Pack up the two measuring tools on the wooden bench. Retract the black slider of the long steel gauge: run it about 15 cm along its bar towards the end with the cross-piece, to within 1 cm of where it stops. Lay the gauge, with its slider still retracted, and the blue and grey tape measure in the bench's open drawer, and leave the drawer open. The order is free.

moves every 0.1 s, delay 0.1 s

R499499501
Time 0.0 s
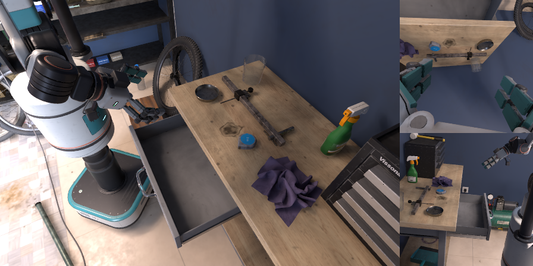C551 R466615372557563553455469584120e379501409

R501499503499499500500
R505499505497497501491
R512499510495492502500
R520500516492488504489
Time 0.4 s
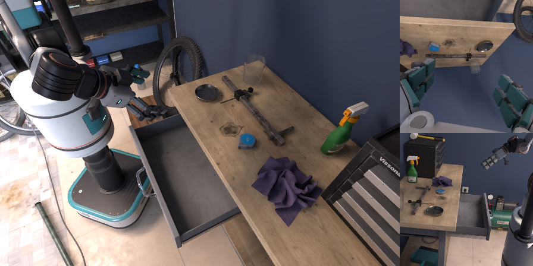C551 R469615375552566554451472582111e380501409

R527501521488484505500
R531501524486481504490
R533501525485480504500
R533501525485480503490
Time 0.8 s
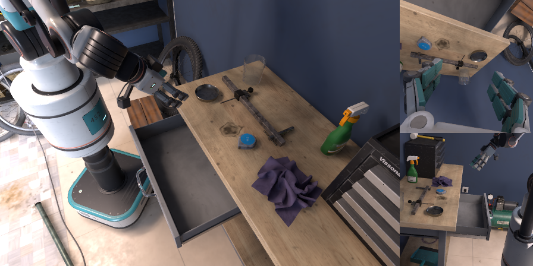C551 R483616385533580551431484570094e385502413

R533501525485481502500
R533501525485481502491
R533501525485480502500
R534501524485480501491
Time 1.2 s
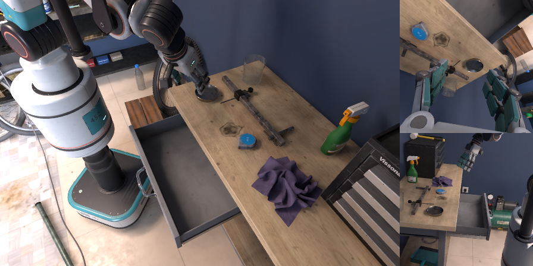C551 R498617396516591538413495548076e393503416

R534501524485481500500
R534501524486481500491
R533500524486481500500
R534500523485481499490
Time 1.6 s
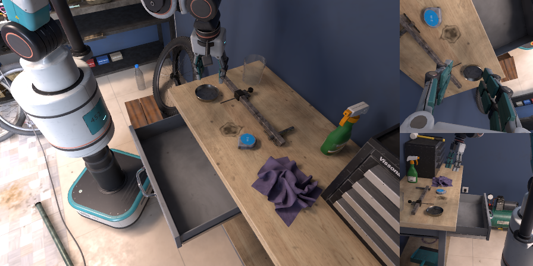C551 R513619408506598519402502520059e404506420

R534500524485481498500
R533501524485481499496
R534501523485482499500
R535501523486482498500
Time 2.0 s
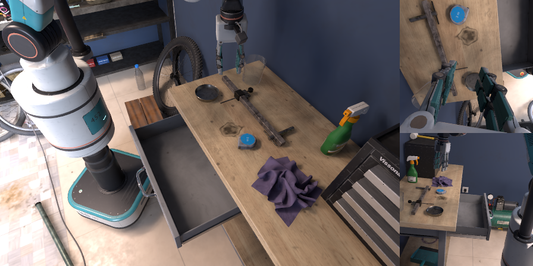C551 R528619419506600498401505490046e414511427

R534500523486483498500
R533500523485483498500
R531500522486484498500
R528500519488486498500
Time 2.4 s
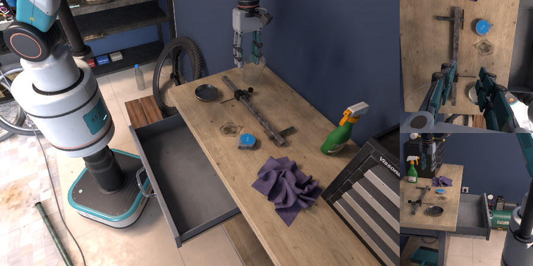C551 R543620430511597478407503464046e424517434

R521500514491490499500
R513499509494494499500
R506498504497497499500
hold
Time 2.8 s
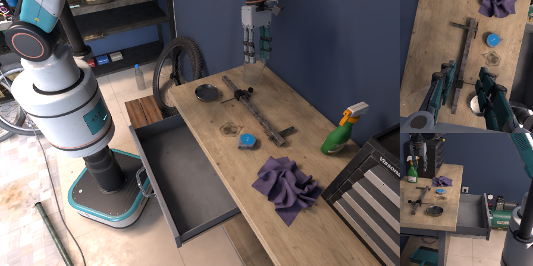C551 R550621435515594470411500454046e428520438

hold
hold
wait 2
R497497498
hold
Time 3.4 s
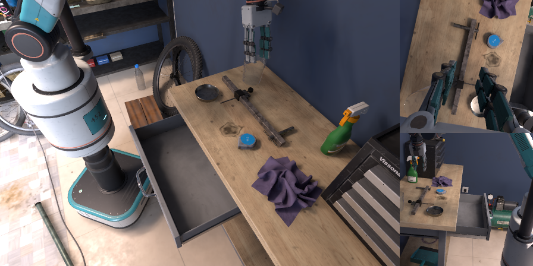C551 R550621435516594470411500454046e428520438

hold
hold
hold
R499502499e503506500
R499507499e503511500
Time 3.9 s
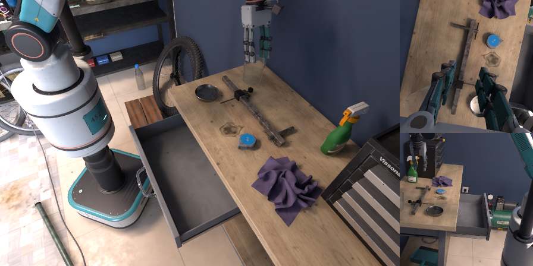C551 R550620435516594470411500454046e428521438

R499513499e502517500
R498518500e503521500
R498523500e504524501
R499521499e503523500
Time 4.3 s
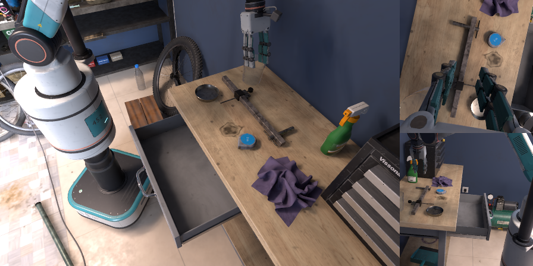C551 R550628435516594470411500454046e428529438

R499518499e503521500
R498516499e502520500
R498515500e502521500
R499516500e502522500
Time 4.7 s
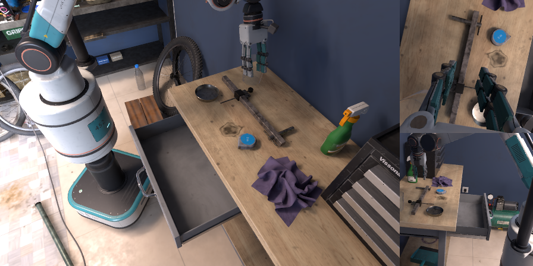C551 R550637434516594470411500454046e428537438

R499518499e503522500
R499518499e502521500
R498516499e502520500
R498516500e502521500
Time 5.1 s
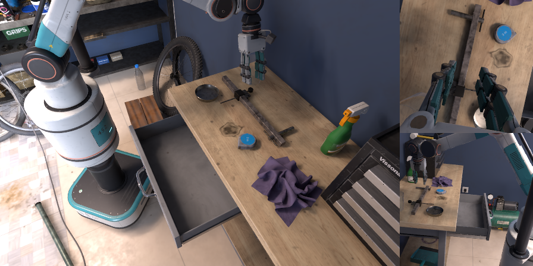C551 R550646434516594470411500454046e428545438

R499517500e502522500
R499517499e502522500
R499518499e502522500
R498518499e502522500
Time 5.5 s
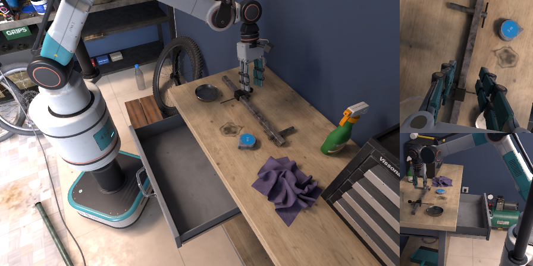C551 R550654434516594470411500454046e428554438

R499515500e501521500
R499510500e500519500
R499504499e501512500
Re502505500
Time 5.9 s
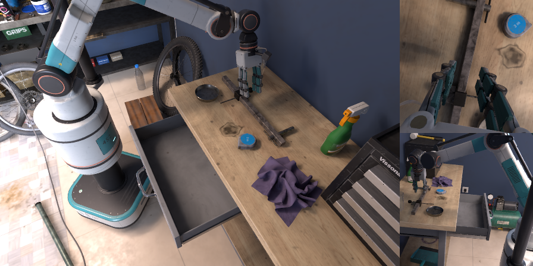C551 R550660435516594470411500454046e428561438

hold
hold
hold
R500506495
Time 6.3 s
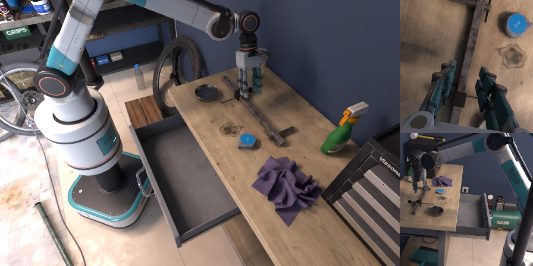C551 R550660434516594470411500454046e428560438

R502513490
R505518486
R505520485
R503520488
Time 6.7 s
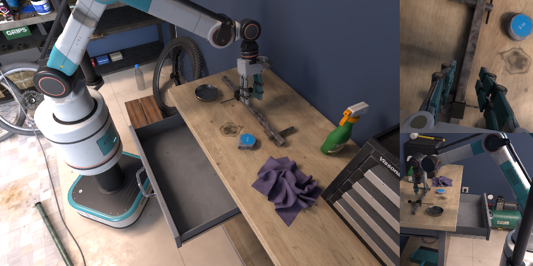C551 R553668429516594470411500454046e432564437

R500518494
R499514498
R499511499
R499505499
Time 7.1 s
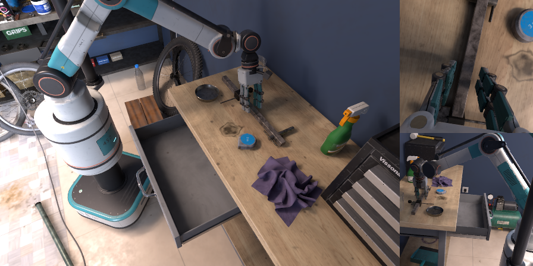C551 R553676428516594470411500454046e435567436

hold
R499498499500500499460
R499499500500499499460
R498499500500500500460
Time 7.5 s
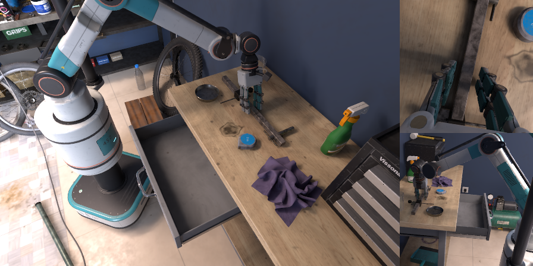C551 R553676428517594470412501453042e435566436

R499498500500500500460
R499498499500500500478
hold
R499496499
R499488499
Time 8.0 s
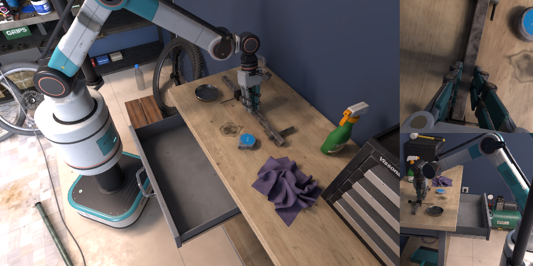C551 R553676428516594470412500453022e435566436

R498478498
R494470496
R491466494
R490472494
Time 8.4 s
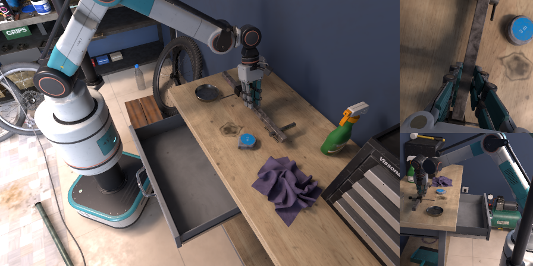C551 R552666426516594470412500453022e430562435

R492481494
R496489496
hold
hold
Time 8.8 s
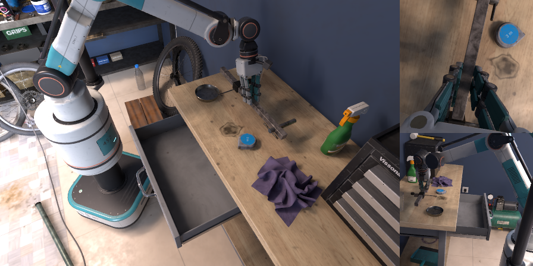C551 R550661424516594470412500453022e427560434

hold
hold
R489496492
R479496483
R469494473
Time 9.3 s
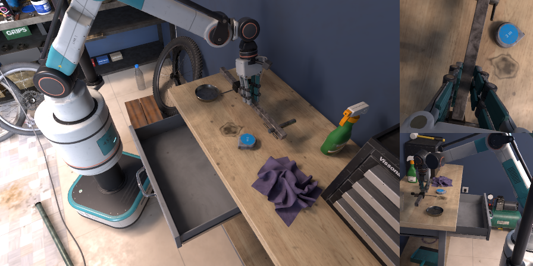C551 R547662422516594469412500453022e424557433

R463494468
R460495465500500500500
R459495464
R459495464
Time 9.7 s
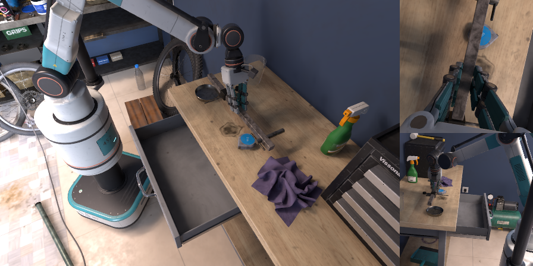C551 R532661408517594470412501452022e412550428

R460495464
R460496464
R460498463
R461501462
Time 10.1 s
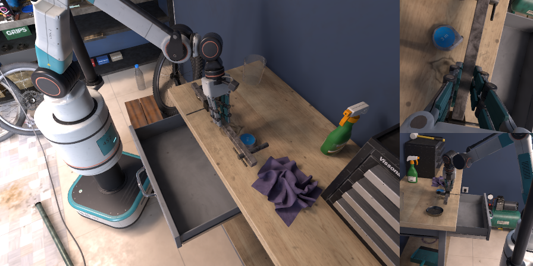C551 R515661391517594470412501452022e400545424

R462503462
R463504462
R463506462
R464507462
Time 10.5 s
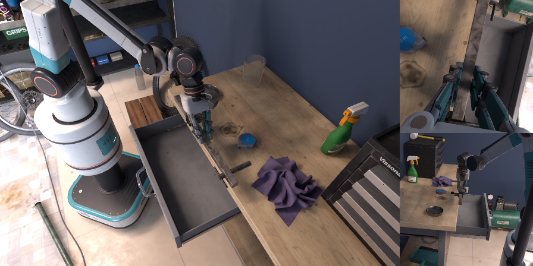C551 R499664373517594470412501452022e392542420

R465509464
R470516475
R476525488
R486530503
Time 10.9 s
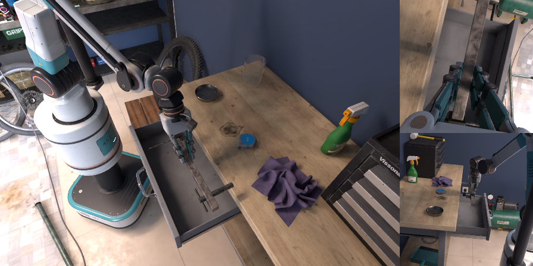C551 R486671360517594470412501453022e392543416

R493531514
R497532520
R499532519
R505532515
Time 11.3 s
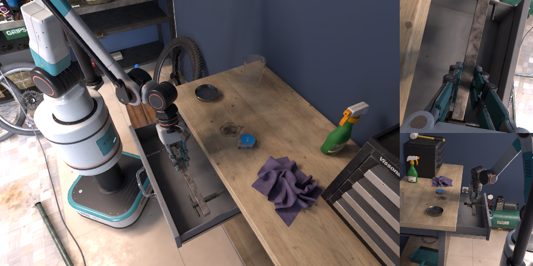C551 R483687365517594469412500453022e403547413

R511532511
R515532508
R516530506
R514526504
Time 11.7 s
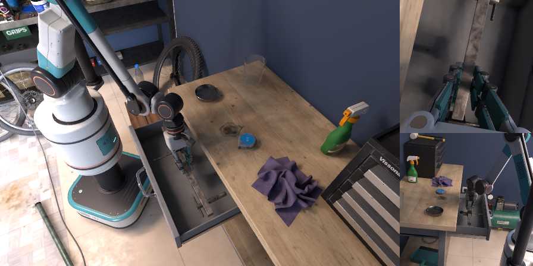C551 R488703369517594469412500453022e420557410

R511522504
R505516503
R501511501
R499504500
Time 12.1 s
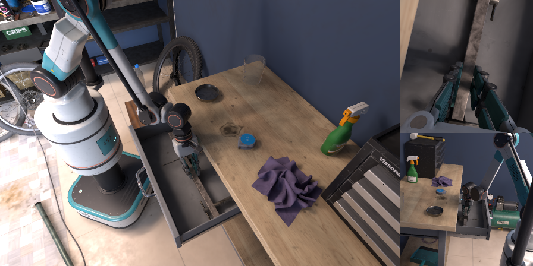C551 R492714371517594469412500453022e428563408

hold
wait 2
R499500500500499500524
hold
hold
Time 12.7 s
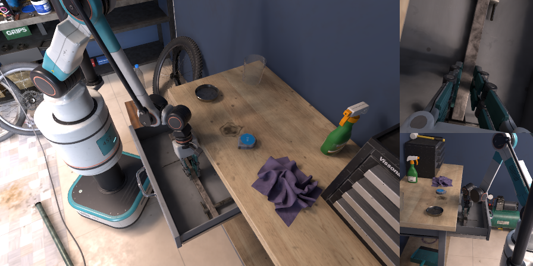C551 R492715371517594470412500453022e429564408

hold
hold
hold
R499497500
